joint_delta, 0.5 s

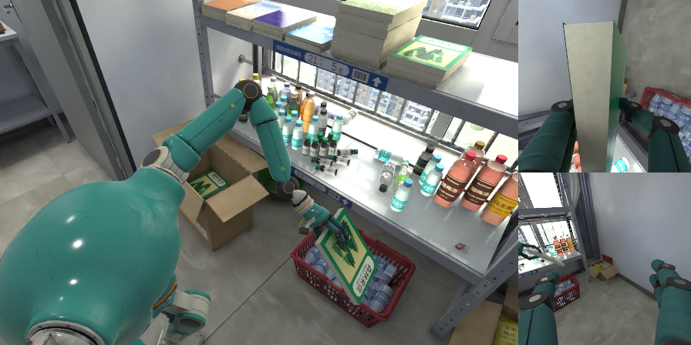R joints -15 18 54 138 121 -48 32, 332 -386 794, 91 41 -7, 40 -91 -9, 126, tips 0 -75 146, 12 74 147, -12 74 147. L joints -27 130 32 122 -12 -26 123, 584 251 727, 77 -34 -54, -49 23 -84, 14, tips 0 26 145, 12 -5 146, -12 -5 146. Torso joints 254. Base. Camera 430 -320 1511, -12 72 -68, 99 17 0

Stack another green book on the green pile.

R500499500500501499499500 L754402420613747309331486t500473490i500521488m500523486 B500500500
